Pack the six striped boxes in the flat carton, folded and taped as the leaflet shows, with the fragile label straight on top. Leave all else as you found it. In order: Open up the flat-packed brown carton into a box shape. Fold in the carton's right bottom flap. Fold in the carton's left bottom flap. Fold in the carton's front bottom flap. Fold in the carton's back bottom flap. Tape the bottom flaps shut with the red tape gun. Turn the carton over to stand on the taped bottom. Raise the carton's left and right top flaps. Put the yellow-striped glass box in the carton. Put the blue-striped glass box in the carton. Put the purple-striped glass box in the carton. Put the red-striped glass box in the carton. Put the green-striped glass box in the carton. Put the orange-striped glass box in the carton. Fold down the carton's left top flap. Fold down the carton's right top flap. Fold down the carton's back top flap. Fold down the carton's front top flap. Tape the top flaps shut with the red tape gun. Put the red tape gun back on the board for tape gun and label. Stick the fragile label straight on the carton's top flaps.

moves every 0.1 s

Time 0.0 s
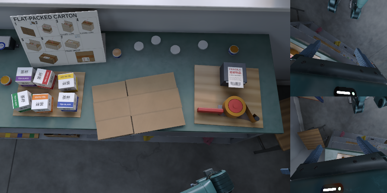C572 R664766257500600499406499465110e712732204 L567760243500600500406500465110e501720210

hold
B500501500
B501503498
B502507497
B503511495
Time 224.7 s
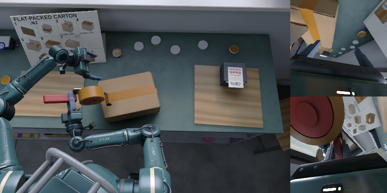C572 R426742332477501597451586488022e510754289 L451757372556582512480500598110e373709307

R542488497500501506500e539500498
R532491498500501504500e529499498
R521494499500500502500e519499498 L500500500
R510497500500500501500e510499499
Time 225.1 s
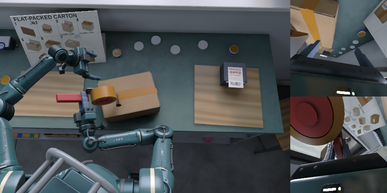C572 R439739332478500597445583487022e524754288 L451757372556582512480500598110e373709307

R503499500e503499500
Re500499501
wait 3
L500499500
hold
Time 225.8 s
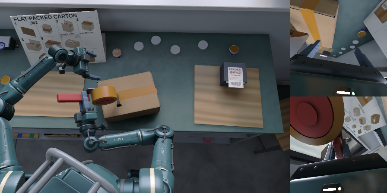C572 R439739332478500598445582487022e524754288 L451757372556582512480500598110e373709307

L500499500500499500500
hold
hold
hold
B500497501
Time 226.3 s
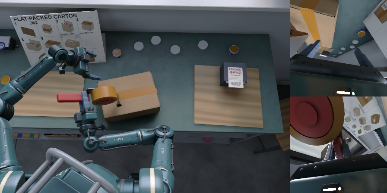C572 R439739332478500598445582487022e524754288 L451757372556582512479500598110e372709307

B499491503
B499485506
B499480508
B498475510
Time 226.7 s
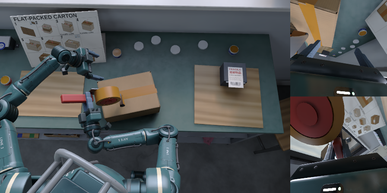C572 R443739331476500597445582486022e529754288 L455757371556582513477500597110e377709305

B498470512
B498467513
B498465514
B498464514
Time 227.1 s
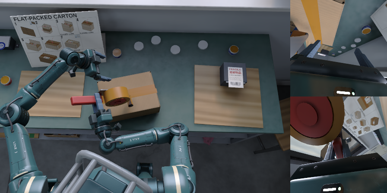C572 R453739329472500596445582484022e540754290 L463757370555582515473500596110e387709301

B498465514
B498466514
B498468513
B498470512
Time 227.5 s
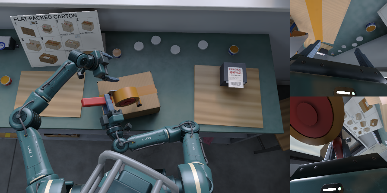C572 R464739328468500595446582482022e552754292 L471757369555582518469500595110e399709297

B498475510
B498480508
B499485506
B500491504
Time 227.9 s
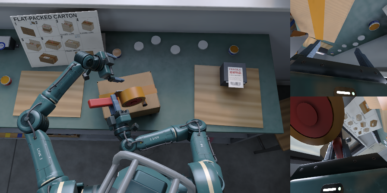C572 R469739327466500594446582481022e559754294 L476757369554582519467500594110e406709295

hold
hold
hold
hold
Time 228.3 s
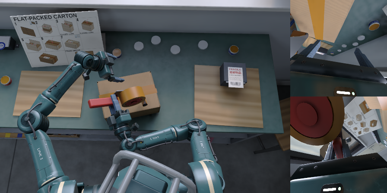C572 R469739327466500594447582481022e559754294 L476757369554582519467500594110e406709295

hold
R506501500498502499500
R514502500496504498500
R525504501493506497500
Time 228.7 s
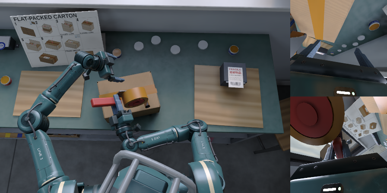C572 R472739327469503595447582480022e560755294 L476757369554582519467500594110e406709295

R534507502490509497500
R540508501488511496500e514503495
R543508501487512496500e514502496
R543509501486512496500e514501496
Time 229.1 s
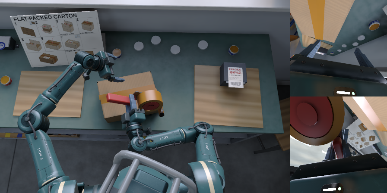C572 R490743328486524596446580472022e566756291 L476757369554582519467500594110e407709295

R544510501486512496500e515501495
R546511500486511496500e520501493
R548513499485509497500e526501490
R550515500483507498500e533499487
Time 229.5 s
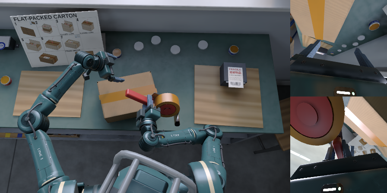C572 R510749329500545589444574463022e575757288 L476757369554582519467500594110e407709295

R551517499482506499500e538497484
R552518499483505499500e541494481
R551518498483505499500e542492480
R550519498483502499500
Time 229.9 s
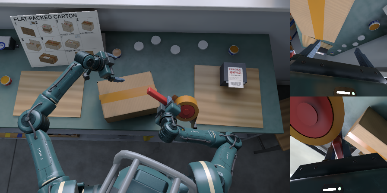C572 R532757328506567574441562449022e593755280 L476757369554582519467500594110e407709295

R549521499483499499500
R548524499483496498500
R547525498482494498500
R546526498483493498500
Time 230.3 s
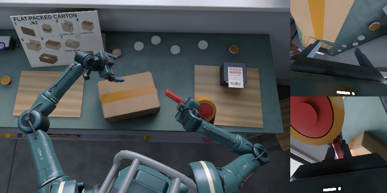C572 R550766328502582558445549433022e614744266 L476757369554582519467500594110e407709295

R545525498484492499500
R544524498484491498500
R542523498485490497500
R540524498486489497500
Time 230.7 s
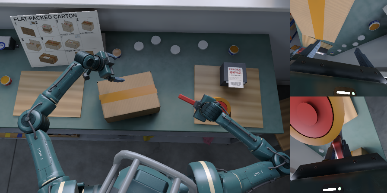C572 R571779328496594535458530414022e626728257 L476757369554582519467500594110e407709295

R538525497486488496500
R538525497487488495500
R537524498487488495500
R537524498487487495500
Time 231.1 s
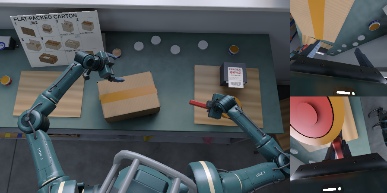C572 R587791327496599515475513404022e628723255 L476757369554582519467500594110e407709295

R535523498488487495500
R530522498490489496500
R524521498493492497500
R514519499496495497500
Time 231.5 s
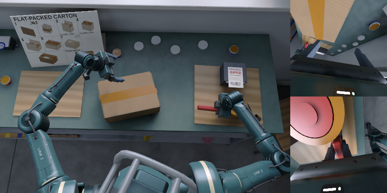C572 R599801326498600501490500400022e626727257 L476757369554582519467500594110e407709295

R507517500498498497500
R502516500
R501514500
R501510500
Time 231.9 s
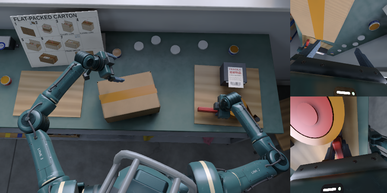C572 R599807326499600499492499400022e624731258 L476757369554582519467500594110e407709295

R500506500
hold
hold
hold
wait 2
